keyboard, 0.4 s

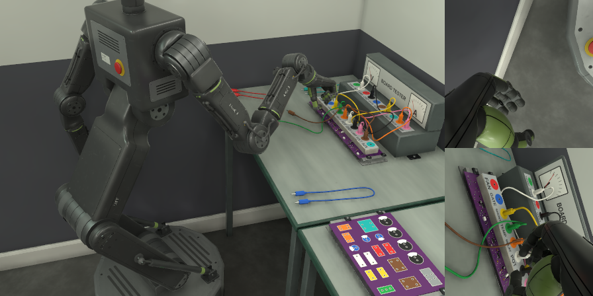R 347 767 1401, 31 93 -22, 70 -6 72, 12, tips 17 27 107, 18 66 108, 6 43 75, -10 40 66, -21 39 59. L -582 1230 1395, -33 65 -68, 7 -71 -70, 36, tips 15 -21 124, 21 -72 126, 4 -73 125, -12 -73 122, -27 -75 109. Base. Camera 1668, 0 55 83, 100 1 0

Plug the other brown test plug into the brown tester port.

R> a30 f23 w46 i11 e3 j12
